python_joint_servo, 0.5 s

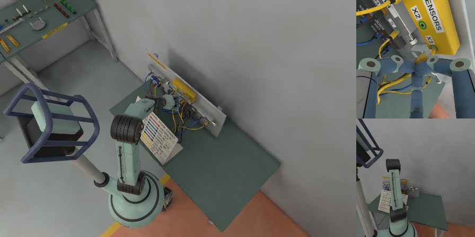R joints -15 13 121 94 -30 -9, 540 22 1085, 64 -32 -69, -1 -91 42, 1, tips 0 -9 133, 6 3 129, -7 7 133. Torso joints 304. Base. Camera -56 -312 2278, 37 21 -90, 46 -89 -2
arm.servo_j([-0.264, 0.219, 2.116, 1.645, -0.523, -0.164])
arm.gripper.move(0.001)
arm.move_thumb(0.000, -0.009, 0.133)
arm.move_index(0.006, 0.003, 0.129)
arm.move_middle(-0.007, 0.007, 0.133)
torso.move(0.304)
base.move(0.000, 0.000, 0.000)

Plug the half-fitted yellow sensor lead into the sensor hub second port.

arm.servo_j([-0.284, 0.341, 2.011, 1.655, -0.545, -0.257])
arm.gripper.move(0.000)
arm.move_thumb(0.000, -0.003, 0.129)
arm.move_index(0.004, 0.002, 0.128)
arm.move_middle(0.001, -0.001, 0.126)
